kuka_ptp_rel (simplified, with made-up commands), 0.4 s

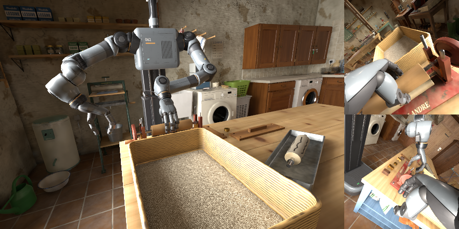R joints 12 67 -22 92 104 -75 -85, 464 -374 934, 1 0 -100, -1 100 0, 33, tips 17 22 123, 26 72 124, 6 72 125, -15 72 121. L joints 41 17 -81 92 5 -78 92, 485 -98 901, 0 -2 -100, -100 0 0, 45, tips 16 -15 124, 26 -76 125, 6 -77 125, -15 -76 121. Torso joints 798. Base. Camera 1149 -296 1163, -91 31 -28, 34 94 -6

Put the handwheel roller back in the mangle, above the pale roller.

R: PTP_REL {A1 0.08, A2 -0.06, A3 -0.04, A4 -0.12, A5 -0.01, A6 -0.04, A7 -0.03}
R: GRIP(33.5)
L: PTP_REL {A1 0.11, A2 0.12, A3 0.30, A4 0.57, A5 0.21, A6 -0.49, A7 -0.27}
L: GRIP(61.6)
L: SET_thumb({thumb_x 0.5, thumb_y 11.6, thumb_z -0.4})
L: SET_index({index_x 1.2, index_y -10.0, index_z 0.1})
L: SET_middle({middle_x 0.0, middle_y -10.9, middle_z 0.2})
L: SET_ring({ring_x -1.2, ring_y -10.5, ring_z 0.1})
